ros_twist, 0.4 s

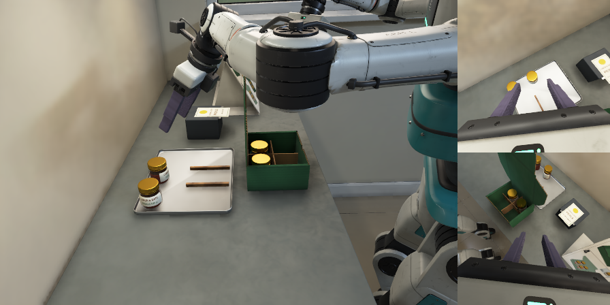R 477 -177 220, 22 45 -87, 90 -43 0, 45. L 642 210 199, 53 1 -85, 4 -100 2, 72. Base. Camera 200 795 523, 39 -77 -51, -90 -43 -5

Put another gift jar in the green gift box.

right_twist: {linear: {x: 0.000, y: 0.000, z: 0.000}, angular: {x: 0.00, y: 0.00, z: 0.00}}
right_gripper: {position: 0.045}
left_twist: {linear: {x: 0.112, y: 0.023, z: -0.155}, angular: {x: 0.03, y: -0.01, z: -0.13}}
left_gripper: {position: 0.072}
cmd_vel: {linear: {x: 0.000, y: 0.000}, angular: {z: 0.000}}
